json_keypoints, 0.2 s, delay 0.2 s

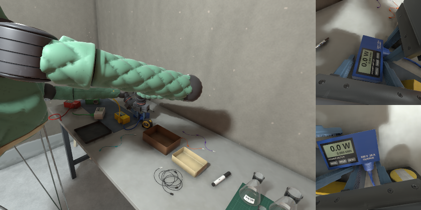R 773 -188 30, 7 0 -100, 3 -100 0, 38. L 824 -139 33, -1 -77 -63, -100 0 2, 70. Base. Camera -175 -730 674, 82 36 -44, 43 -90 7
{"right": {"points": [764.3, -187.7, 150.2, 771.7, -158.8, 30.4, 773.7, -216.4, 30.5]}, "left": {"points": [825.0, -46.5, 108.8, 778.7, -139.4, 33.7, 868.4, -139.1, 31.7]}, "base": [0.0, 0.0, 0.000]}

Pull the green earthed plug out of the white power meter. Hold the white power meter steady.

{"right": {"points": [738.3, -162.9, 210.0, 748.6, -134.5, 90.3, 747.5, -192.2, 90.5]}, "left": {"points": [820.7, -9.8, 180.8, 767.8, -100.4, 106.1, 861.4, -105.1, 104.3]}}
